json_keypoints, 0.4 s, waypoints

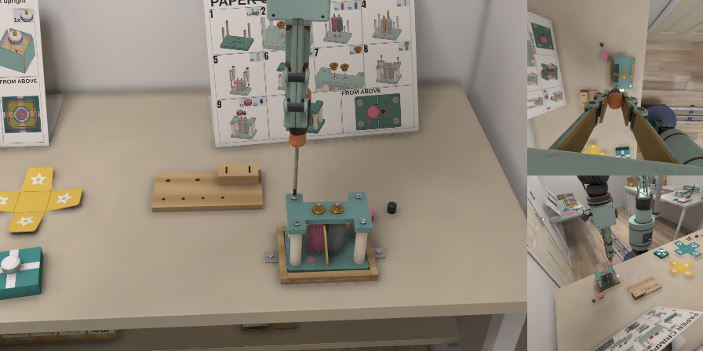R 557 -597 284, 0 0 -100, -99 11 0, 31. Base. Camera -322 -510 869, 77 -3 -63, -5 -100 0
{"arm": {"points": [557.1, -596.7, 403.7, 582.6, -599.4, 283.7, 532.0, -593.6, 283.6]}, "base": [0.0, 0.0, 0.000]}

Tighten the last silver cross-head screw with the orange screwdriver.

{"arm": {"points": [556.6, -595.3, 403.5, 573.2, -584.6, 283.6, 540.3, -605.5, 283.5]}, "base": [-0.2, 0.0, 0.000]}
